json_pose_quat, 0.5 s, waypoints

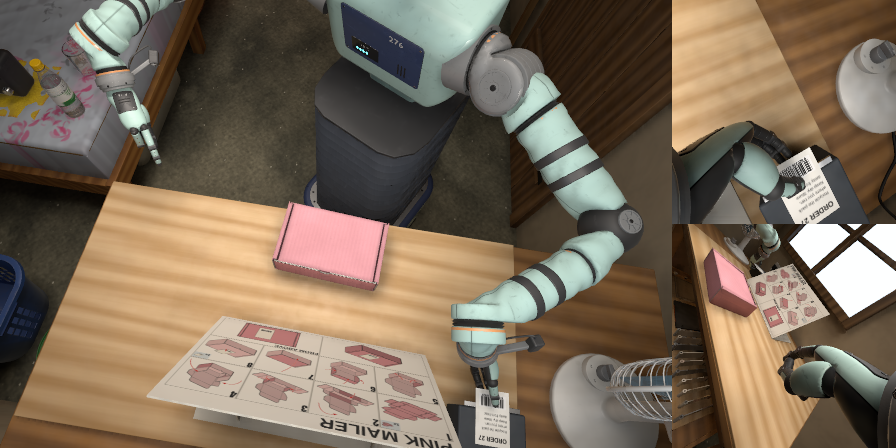R 546 -266 903, 17 12 -98, 49 85 19, 0, tips 27 66 80, 24 92 102, 4 34 54. L 509 539 837, 49 75 -45, 44 24 87, 28, tips 13 -19 105, 18 -60 105, 3 -60 105. Base. Camera 698 287 1600, -34 -20 -92, -61 79 5
{"right": {"position": [0.546, -0.266, 0.903], "rotation": [0.068, 0.260, 0.960, 0.081], "gripper": 0.000, "thumb": [0.027, 0.066, 0.080], "index": [0.024, 0.092, 0.102], "middle": [0.004, 0.034, 0.054]}, "left": {"position": [0.509, 0.539, 0.837], "rotation": [0.090, 0.340, 0.781, 0.517], "gripper": 0.028, "thumb": [0.013, -0.019, 0.105], "index": [0.018, -0.060, 0.105], "middle": [0.003, -0.060, 0.105]}, "base": [0.000, 0.000, 0.000]}

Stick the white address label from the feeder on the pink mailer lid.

{"right": {"rotation": [0.067, 0.260, 0.960, 0.081], "thumb": [0.027, 0.065, 0.079], "index": [0.024, 0.093, 0.101], "middle": [0.004, 0.033, 0.054]}, "left": {"position": [0.509, 0.539, 0.840], "gripper": 0.010, "thumb": [0.013, -0.029, 0.105], "index": [0.018, -0.052, 0.105], "middle": [0.003, -0.050, 0.105]}}
